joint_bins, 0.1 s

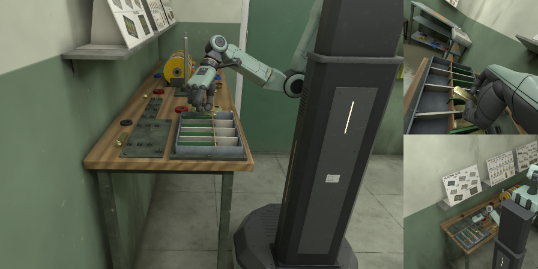R joints -91 9 110 41 -94 -46, -80 463 67, -17 1 -98, -86 49 15, 7, tips 22 36 130, 24 71 132, 8 54 76, -14 52 68. Torso joints 672. Base. Camera -985 474 407, 90 -1 -43, 0 -100 2

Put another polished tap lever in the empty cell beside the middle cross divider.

121 137 115 128 122 113 0 128 128 128 128 128 128 128 128 128 128 128 128 128 128 128 128
